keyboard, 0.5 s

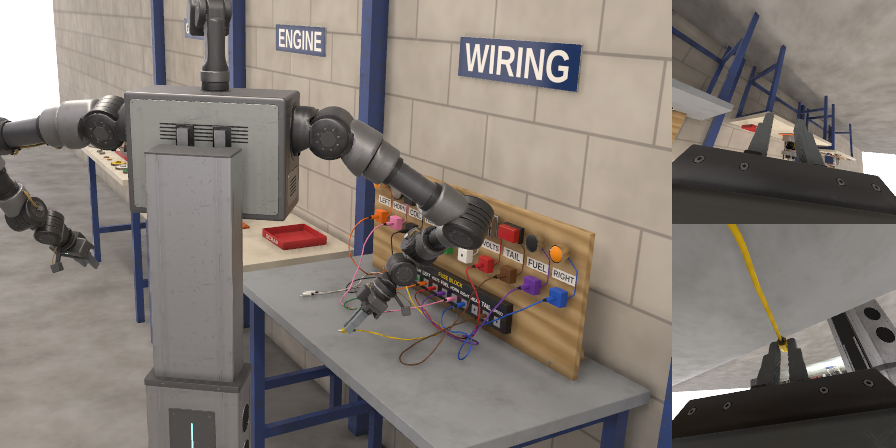R 56 806 1853, -63 77 -5, 8 0 -100, 12. L -703 727 2089, 27 71 66, -92 0 38, 30. Base. Camera 865, 1 27 96, 100 -3 0

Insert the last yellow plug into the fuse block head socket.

R> d20 r33 w20 e19 l2 x12
